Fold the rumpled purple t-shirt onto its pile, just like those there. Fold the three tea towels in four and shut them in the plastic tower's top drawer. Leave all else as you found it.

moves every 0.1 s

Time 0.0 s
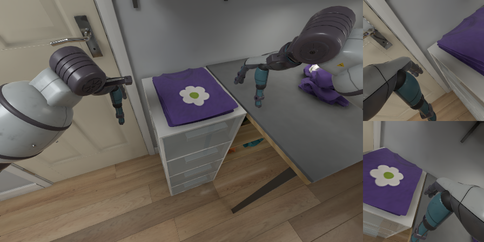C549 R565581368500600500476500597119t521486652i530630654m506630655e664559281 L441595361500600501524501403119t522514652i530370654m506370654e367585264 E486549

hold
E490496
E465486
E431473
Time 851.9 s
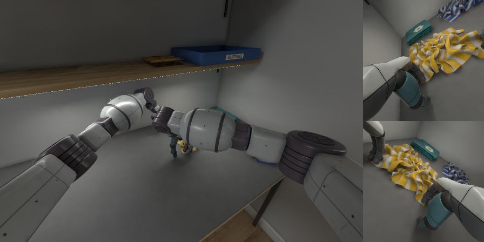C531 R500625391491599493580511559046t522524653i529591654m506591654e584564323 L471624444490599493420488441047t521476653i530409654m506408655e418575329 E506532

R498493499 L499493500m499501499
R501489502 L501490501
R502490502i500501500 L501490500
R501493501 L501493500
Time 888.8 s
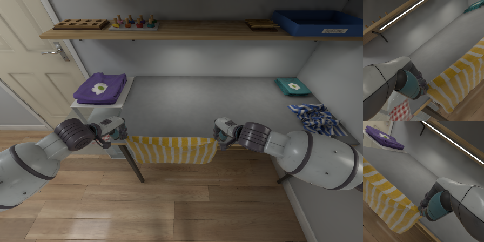C548 R547643359496599516476483596000t519550653i531558653m503559654e657588267 L429642360505599516475517405000t517449653i529443653m503439654e348599236 E500549

R500512505499501500500 L500512505499498500500
R500522510498503499500 L500522510498496500500
R500522517498504499500 L501522518498496501500
R501513525498505500500 L501513525498496501500
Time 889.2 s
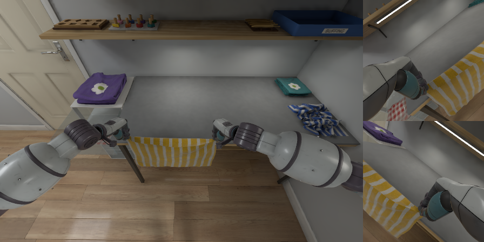C548 R547650364497599514480486597000t519550653i531558653m503559654e653592269 L429649365503599513480514403000t517449653i529443653m503439654e352605239 E500549

R501511528498505500500 L500511528498495501500
R500512528498504499500 L500512528498495500500
R500512528498504499500e486508518 L501512527498495500500
R500510528499504500500 L501510527499496501500
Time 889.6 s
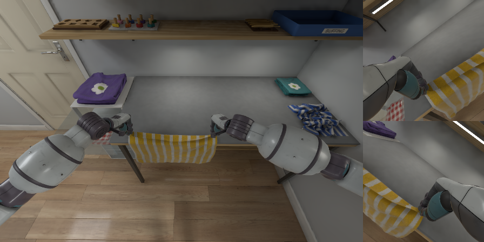C548 R547655376499599510487490599000t519550653i531558653m504559654e647596276 L429654377502599510487510401000t517449653i529443653m503439654e360613248 E500549

R500506528500503500500 L501507528500497501500
R501503527500502500500 L500503528
R500500528 L500501528
R500500529 L500501528
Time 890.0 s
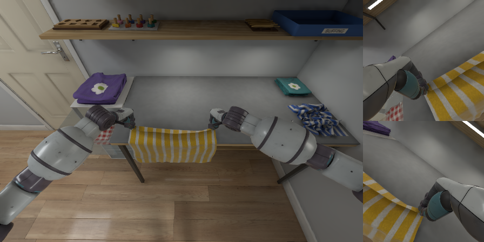C548 R547656388499600510489490599000t519550653i531558653m504559654e642599282 L429656389502600510488510401000t517449653i529443653m503439654e366617258 E500549

R500501528 L500501528500499500500
R501501529501501500500e489499516 L501500529
R501500529 L501500528
R501500528 L501501528
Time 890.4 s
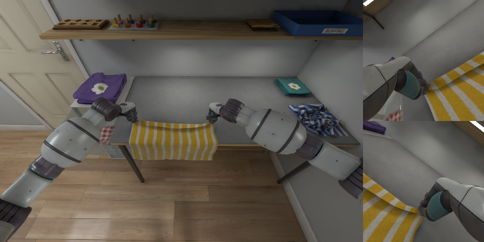C549 R547657401499599510490490599000t519550653i531558653m504559654e637599289 L430656401502600509489509401000t517449653i529443653m503439654e372618267 E500549

R500501527500501500500 L500501528501499500500
R500501528 L500500529
R500500529 L500501528e512497522
R501501528 L500501528501499500500
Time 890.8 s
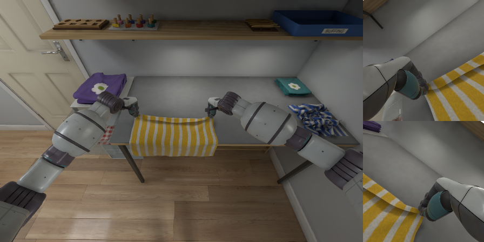C548 R547657412499600509491491599000t519550653i531558653m504559654e631599296 L430656413502600510490510401000t517449653i529443653m503439654e378618277 E500549

R501501528501501500500 L500501528
R501501528e486498516 L500501528
R500500528e485496517 L501500528500499500500
R501500529e485497517 L501500529
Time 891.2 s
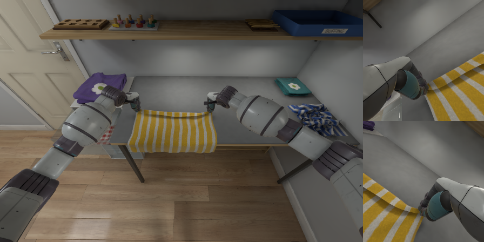C548 R548658425499600510491490599000t519550653i531558653m504559654e625599302 L430657425502600509491509401000t517449653i529443653m503439654e384616286 E500549

R500501528501501500500e483498516 L501501529
R500502526e484499515 L500503525
R500499517 L500498516
L500499505501499501500
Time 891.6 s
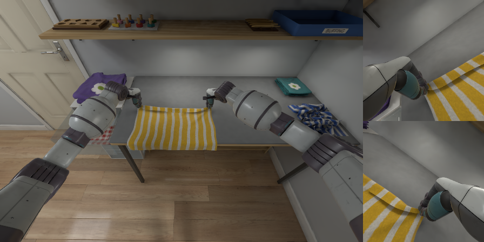C549 R548658433499600510492490599000t519550653i531558653m504559654e618597308 L430657434502600509491509401000t517449653i529443653m503439654e390614294 E500549

R500499499
hold
L500500500
hold
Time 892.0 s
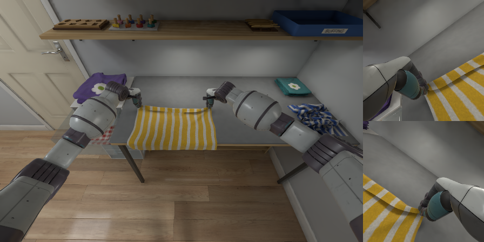C548 R548658433499599510492490599000t519550653i531558653m504559654e618598308 L430657434501600510492510401000t517449653i529443653m503439654e390614294 E500549

R500501501 L500502501
R500501502 L500502502
R500501501
hold
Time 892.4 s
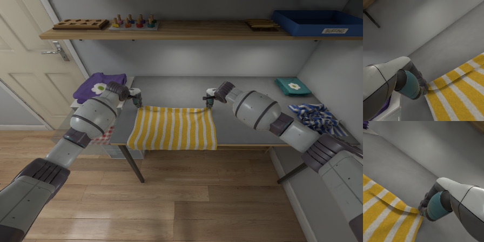C548 R548658434499599510492489599000t519550653i531558653m504559654e618598308 L430657434501600510492510401000t517449653i529443653m503439654e390614294 E500549

hold
R500500500
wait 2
R500489494 L499489494501500499500
R500479487501499500500 L498478488502501499500
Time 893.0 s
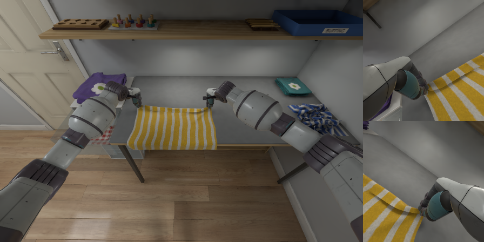C549 R548655432499599511492489599000t519550653i531558653m504559654e619597307 L429654432502599511492511401000t517449653i529443653m503439654e389614293 E500549

R500472484503499500500 L497472484502501500500
R500474483502499500500 L498474483502501500500
R499474485502499500500 L498475485502501500500
R500475485502499500500 L498476485502501499500
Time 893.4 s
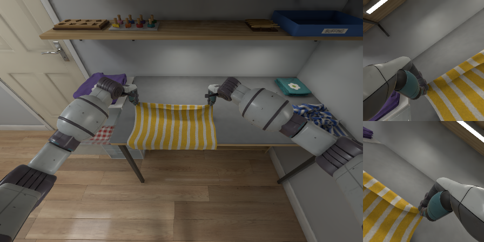C548 R547644426499599515491485598000t519550653i531558653m504559654e626595304 L428643426501599515490515402000t517449653i529443653m503439654e383613289 E500549

R500482480503499501500e517494488 L498482480503500499500
R500488475505500501500e519498483 L499488475505500499500
R500491472506500500500 L500490472506500499500
R500491471506500500500 L499490472507500499500
